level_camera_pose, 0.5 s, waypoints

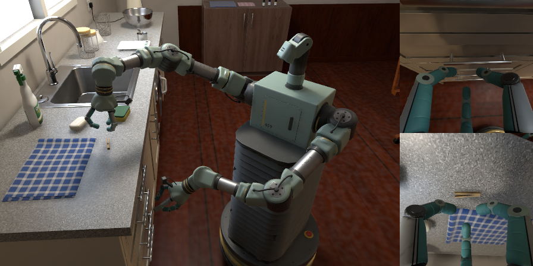R -372 667 990, -14 99 -9, -22 -11 -97, 40, tips 0 -28 133, 24 14 132, -24 14 133. L -162 951 849, -74 67 1, -35 -40 85, 44, tips 0 30 146, 26 -15 146, -26 -15 146. Camera 1039, 0 57 82, 100 0 0
R407667498486599491478489403040t500500500i500500500m500500500 L460738462426567501465460585044t500500500i500500500m500500500

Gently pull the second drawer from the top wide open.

Rm500500499 L445747461426567501465460585044
